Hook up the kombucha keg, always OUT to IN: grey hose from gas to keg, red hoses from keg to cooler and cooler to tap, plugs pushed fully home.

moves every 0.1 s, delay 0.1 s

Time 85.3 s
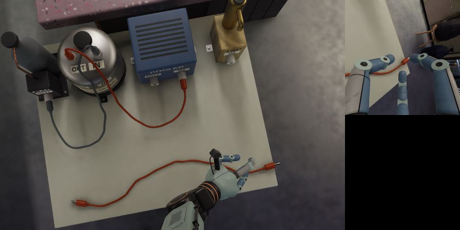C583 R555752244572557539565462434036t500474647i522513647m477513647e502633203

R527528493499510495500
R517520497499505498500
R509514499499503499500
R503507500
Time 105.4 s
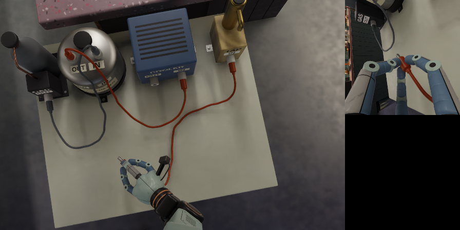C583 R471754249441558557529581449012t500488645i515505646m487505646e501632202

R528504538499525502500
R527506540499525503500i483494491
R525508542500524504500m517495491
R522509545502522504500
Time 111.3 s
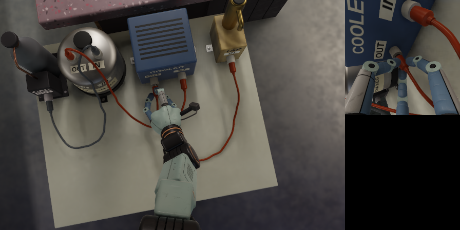C583 R489760299472554579494581442013t500488644i513509646m487508646e498647214

R497501512499501500500t500524485i468480473m534480472
R497501512
R497502512501499500500
R498503509503498501500
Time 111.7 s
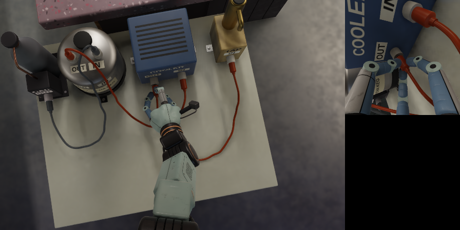C583 R489759300473555579494581441012t500489644i513509646m487509646e498647214

hold
hold
R499501505
R500501501
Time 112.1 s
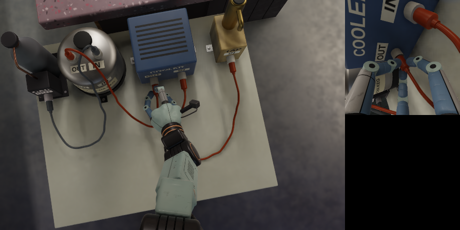C583 R489759300471553580494582443012t500489644i513509646m487509646e498648214

R500500499
R500499498t500518489i474484481m527484481
R501500498t500507496i490495495m510495495
R501500497t500500499i500501500m500501500
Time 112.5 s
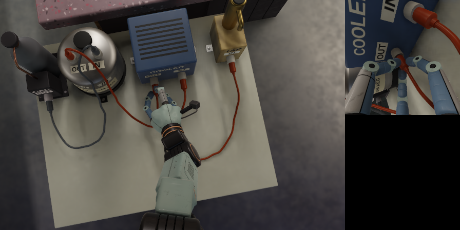C583 R489759299471553580494582443012t500488645i513508646m487507646e499647214

Rt500498499i502502500m498503500
Rt500497500i504503500m497503500
Rt500492501i506504500m495504500
Rt500491501m495503500
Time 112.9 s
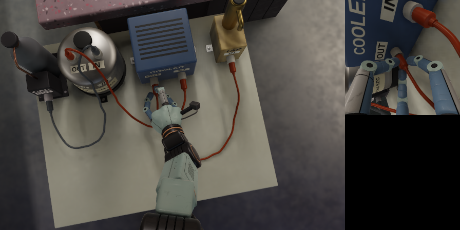C583 R489759299471553580494582443019t500485645i516510646m484510647e499647214

Rt500494501i504501500
Rt500497501
R500499499
R502496495
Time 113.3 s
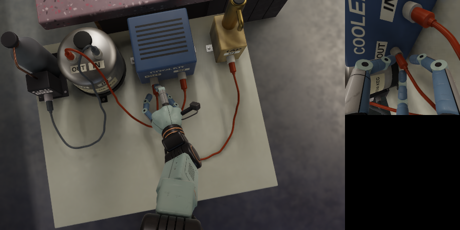C583 R489759299471553580494582443032t500476646i521512646m479512647e499647214

R504492491
R506486485m500499500
R508481479499500500500
R510479473493499498500
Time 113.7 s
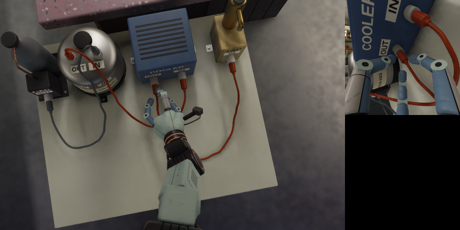C583 R492754292471553580494582443032t500476647i521512646m479512647e500640209

R511479468486499497500
R511479465482500497500
R510479464482500497500
R511479466482500496500
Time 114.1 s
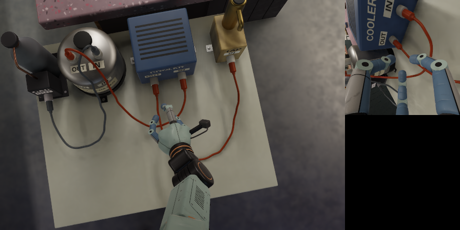C583 R496745277473571565497567426032t500476647i521512646m479512647e499625195

R511481469483500496500
R509486476487500497500
R507490483490500498500
R504495491
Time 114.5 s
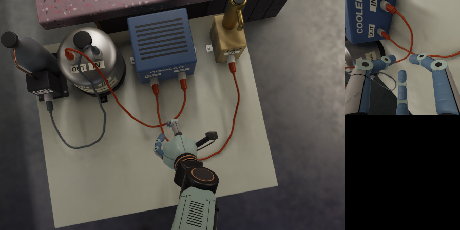C583 R500739266476583551499552415032t500476647i521512646m479512647e498617184

hold
hold
hold
hold
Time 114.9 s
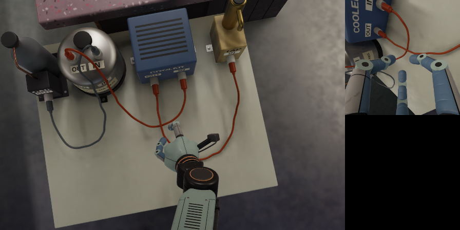C583 R500738265476584549500551414032t500476647i521512646m479512647e498617184

hold
hold
hold
hold
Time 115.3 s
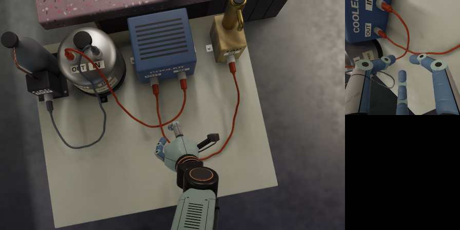C583 R500738265476584549500551414032t500476647i521512646m479512647e498617184

hold
hold
hold
hold
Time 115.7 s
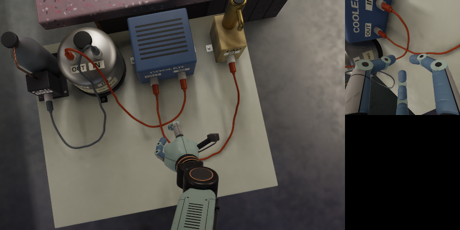C583 R500738265476584549500551414032t500476647i521512646m479512647e498617184

done
